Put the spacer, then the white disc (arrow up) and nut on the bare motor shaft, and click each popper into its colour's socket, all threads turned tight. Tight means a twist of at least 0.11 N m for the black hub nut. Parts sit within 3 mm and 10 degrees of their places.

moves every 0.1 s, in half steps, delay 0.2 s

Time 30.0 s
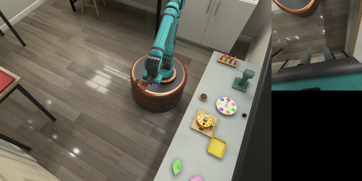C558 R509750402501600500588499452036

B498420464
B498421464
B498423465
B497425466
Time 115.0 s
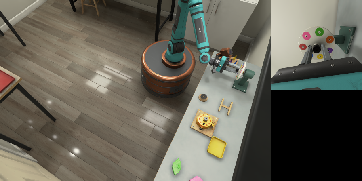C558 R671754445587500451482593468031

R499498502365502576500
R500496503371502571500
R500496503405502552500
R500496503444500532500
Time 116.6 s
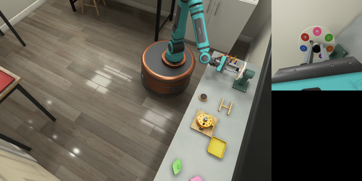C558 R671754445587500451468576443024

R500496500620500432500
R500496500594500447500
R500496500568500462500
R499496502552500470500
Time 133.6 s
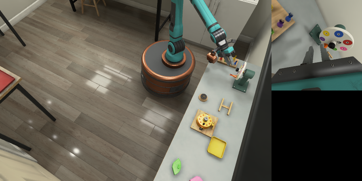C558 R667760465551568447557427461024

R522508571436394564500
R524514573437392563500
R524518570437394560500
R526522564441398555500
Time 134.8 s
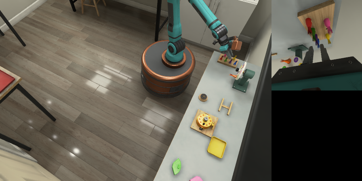C558 R677769487555575465553500585024

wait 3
R501506498
R507516495
R512532492
R517544488
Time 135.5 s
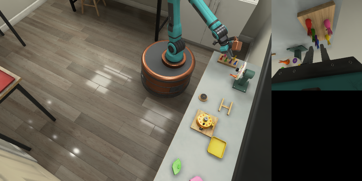C558 R677770487556575465553500585024

R518548487
R517544488500502500500
R512532492
R505520497
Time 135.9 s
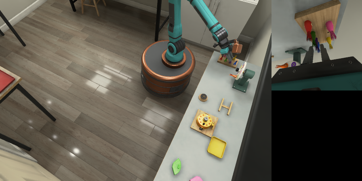C558 R680776485556576465553500585024

hold
hold
R499500502
R499500502498500499476
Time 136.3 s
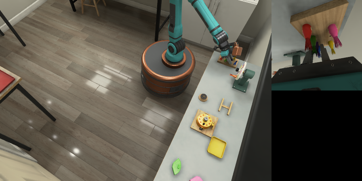C558 R681780485555576465554500584024

hold
hold
R500498500500500500500
hold
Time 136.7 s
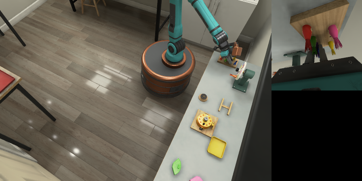C558 R681780485555575464554500584015

hold
hold
hold
hold
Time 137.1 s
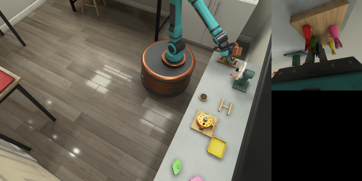C558 R681780484555575464554500584014

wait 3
R498496499
R498492499
R498486499
R498480499501502498500
R495472496506512492500
R493466489514524486500
R487464482528546474500
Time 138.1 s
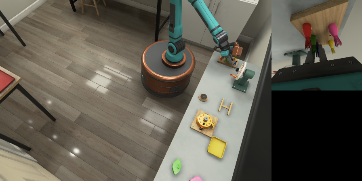C558 R681778484555575465555499584014

R481466472541564464500
R477472464555582454500
R475476457564592449500
R475480454569598445500
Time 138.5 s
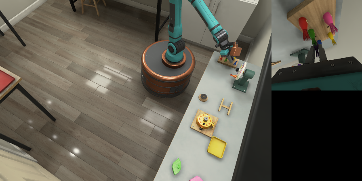C558 R679774481557573462571479567014

R473484453571600444500
R473486453572600442500
R473488453573598441500
R475488452573598438500
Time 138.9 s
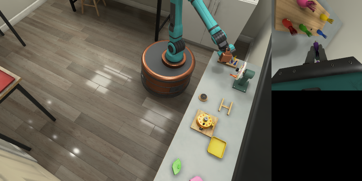C558 R675771474558570459580441511014

R475490452573598438500
R476490450573596438500
R476490450574596436500
R479490450574594433500
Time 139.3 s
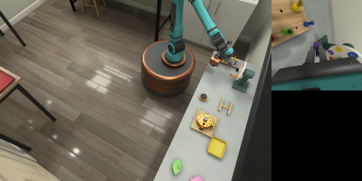C558 R671769466558567454539428442014

R481492449572592435500
R490494451566582440500
R496494453557570448500
R504494460544552461500
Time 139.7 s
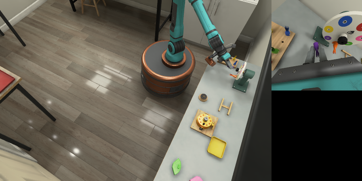C558 R668768459558565452486449415014

R511494467530536472500
R512496479
R512498489506508492500
R505498497502502497500
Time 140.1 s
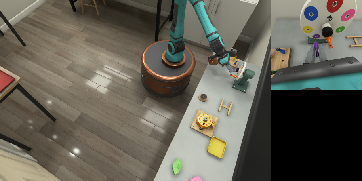C558 R669768452558565450452477415014

R503498500
hold
hold
hold
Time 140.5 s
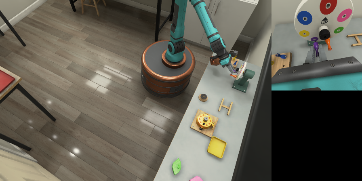C558 R670768451558564450451479415014

R502496501
R504496501
R508496499
R510496497
R512496494
R513496493
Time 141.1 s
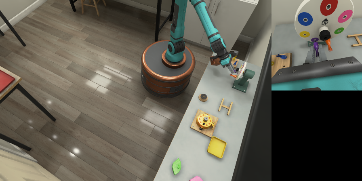C558 R671768451558564450451479415014

R513496493
R512498494
hold
R505498497500500497500
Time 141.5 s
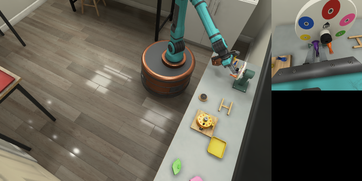C558 R673767450558565451451479415015

hold
hold
hold
hold
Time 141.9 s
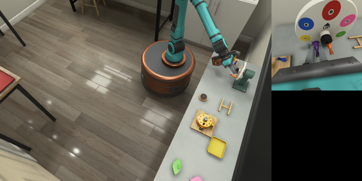C558 R673768450559565451451480415015

R517498491
R528498484
R531498484
hold
hold
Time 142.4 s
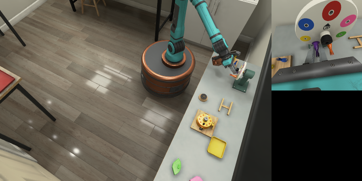C558 R674767449558566452451480415016

hold
hold
hold
R511498493
R501500498495500496510
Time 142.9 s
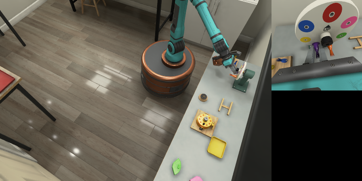C558 R674767449558566452451480415015

R498500499497500498509
R500500500497500498500
hold
hold
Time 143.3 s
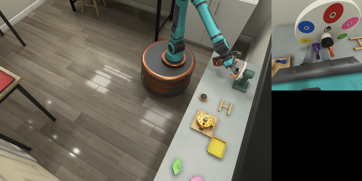C558 R675768449558565451451479415024

hold
hold
hold
hold
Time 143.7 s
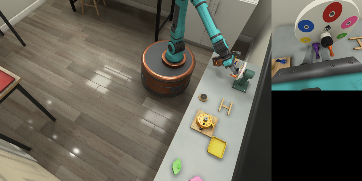C558 R674768449559564451451479415024

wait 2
R493494505
R490488510
R479478517
R472468526499498502500
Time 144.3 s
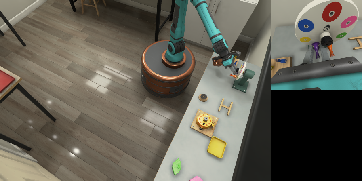C558 R673767449559564451451479415024

R467458538494490511500
R469450549489480520500
R477448564483464538500
R487452574480452553500
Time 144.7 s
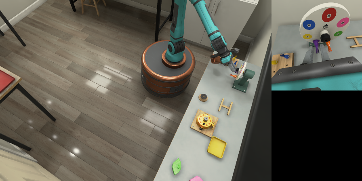C558 R669761455558566452458474413024

R497464584478440567500
R501474588477436577500
R506486589476434581500
R509494589477434584500
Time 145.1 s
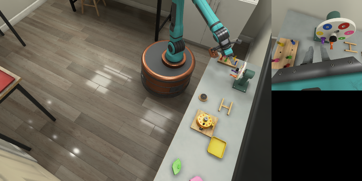C558 R669756468546579460498456410024

R510504584475436585500
R510508580474440584500
R510514574472442583500
R511518570472446583500
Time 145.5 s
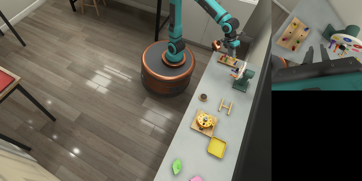C558 R670756479524589461543455422024

R510524562470448583500
R509528553468452582500
R508534542469458575500
R505540532472464567500
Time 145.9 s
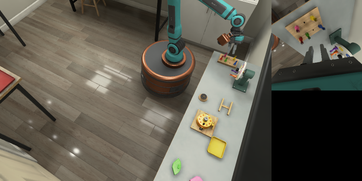C558 R672760490496587450579473446024

R502540520478472554500
R498538509485480542500
R497530500
R496522499497496513500
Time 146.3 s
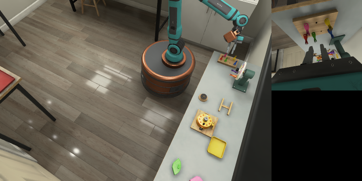C558 R673766493479575437593495463024

hold
R497506500
hold
hold
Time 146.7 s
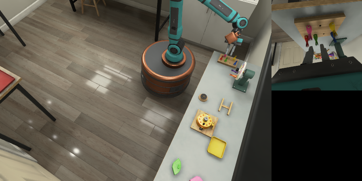C558 R673769493476573436594500465024

hold
R498506496
R496514492
R492532484
R492544478
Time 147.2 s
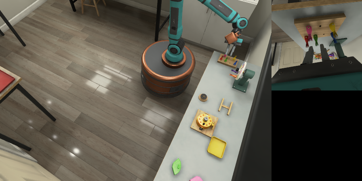C558 R672770493476573436594500465024

R490550477
R491546480
R493534487500500497500
R495522491
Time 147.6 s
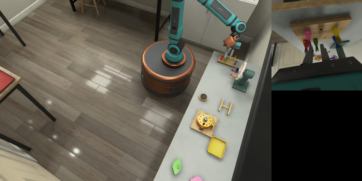C558 R671777489476573436594500465024

hold
R498504499
hold
R499498502500500500476
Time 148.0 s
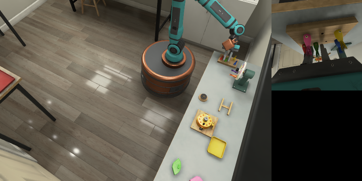C558 R671780488476573436593499465024

hold
hold
hold
hold
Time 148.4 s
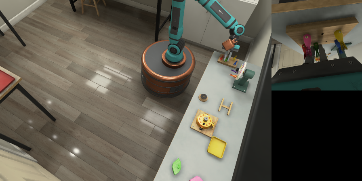C558 R671780488476573436593499465015

hold
R499496502
R499492502
R499484502
R497476500500502497500
R494468495502506491500
R487460487507514482500
R480456477514526470500
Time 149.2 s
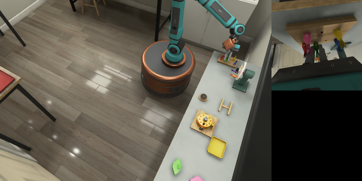C558 R671778488476573436593498464015

R472454468521538455500
R465458457528550443500
R462462449530560434500
R459468439532564428500
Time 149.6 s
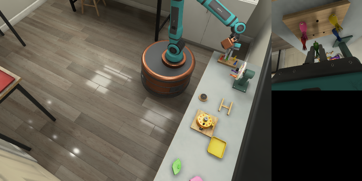C558 R667771484482583447584484448015

R460472435531568425500
R461474428530568424500
R461474423528570423500
R466474417527570422500
